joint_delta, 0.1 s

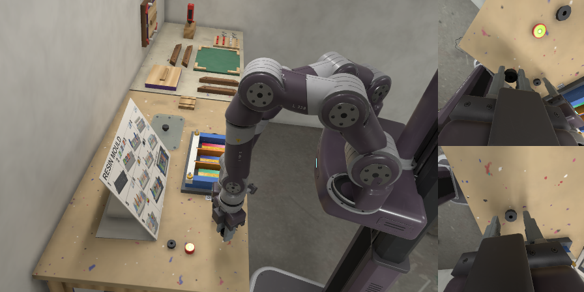R joints -41 70 17 75 -1 18 -67, 384 93 39, 0 0 -100, 95 32 0, 49. L joints 6 41 35 107 1 -4 43, 346 221 108, 0 0 -100, 77 -64 0, 27. Torso joints 878. Base. Camera 253 839 922, 18 -76 -62, -94 -31 11

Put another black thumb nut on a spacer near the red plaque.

R501504501497500499404500 L500500500500500500500473 B500500500
